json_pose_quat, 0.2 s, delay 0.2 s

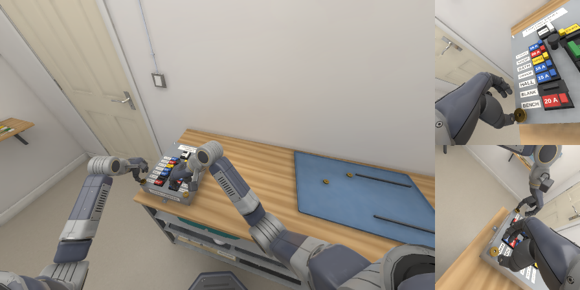R 441 121 138, 0 0 -100, 23 97 0, 35, tips 15 22 124, 24 72 125, 6 72 125, -10 40 66, -22 39 60. L 551 338 85, 0 0 -100, -100 1 0, 40, tips 8 -17 124, 24 -71 125, 6 -72 125, -10 -40 66, -21 -39 59. Base. Head -3 43. Camera 117 -2 671, 73 -4 -68, -5 -100 0
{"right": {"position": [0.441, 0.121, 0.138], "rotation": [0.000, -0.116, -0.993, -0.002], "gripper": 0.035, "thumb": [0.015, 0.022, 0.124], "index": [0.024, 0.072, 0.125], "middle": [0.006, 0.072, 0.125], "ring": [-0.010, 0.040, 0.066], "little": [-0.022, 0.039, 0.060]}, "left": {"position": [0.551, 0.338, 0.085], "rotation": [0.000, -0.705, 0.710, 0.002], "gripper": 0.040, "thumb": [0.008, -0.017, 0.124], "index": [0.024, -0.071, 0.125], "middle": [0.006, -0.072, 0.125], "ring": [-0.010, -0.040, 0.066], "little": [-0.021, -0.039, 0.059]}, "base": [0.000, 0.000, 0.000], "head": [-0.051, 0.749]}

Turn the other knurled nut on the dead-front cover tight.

{"right": {"thumb": [0.015, 0.021, 0.125], "index": [0.024, 0.072, 0.126], "little": [-0.021, 0.039, 0.060]}, "left": {"position": [0.548, 0.319, 0.085], "rotation": [0.001, -0.705, 0.709, 0.001], "gripper": 0.032, "thumb": [0.017, -0.025, 0.124], "little": [-0.021, -0.040, 0.059]}}
